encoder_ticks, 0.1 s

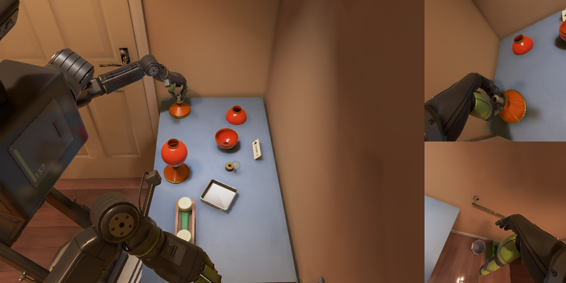R joints 77 41 -58 114 -125 99 -120, 497 -155 389, 0 0 -100, 100 0 0, 96, tips 15 -12 123, 21 106 124, 4 106 125, -13 107 122, -28 104 102. L joints -35 24 59 100 37 -60 5, 157 652 93, -2 1 -100, -65 -76 0, 12, tips 14 -33 123, 24 -60 125, 5 -60 124, -10 -40 62, -21 -39 56. Torso joints 437. Base. Camera 609 -373 1054, -18 63 -75, 96 29 1
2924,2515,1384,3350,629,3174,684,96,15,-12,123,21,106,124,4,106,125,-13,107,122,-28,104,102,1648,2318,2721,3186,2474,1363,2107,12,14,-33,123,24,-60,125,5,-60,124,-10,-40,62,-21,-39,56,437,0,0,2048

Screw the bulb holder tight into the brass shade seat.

2924,2515,1384,3349,629,3174,684,96,15,-12,123,21,106,124,4,106,125,-13,107,122,-28,104,102,1625,2330,2721,3165,2548,1393,2034,0,17,-54,116,22,-48,121,5,-50,120,-10,-40,59,-21,-39,54,436,0,0,2048
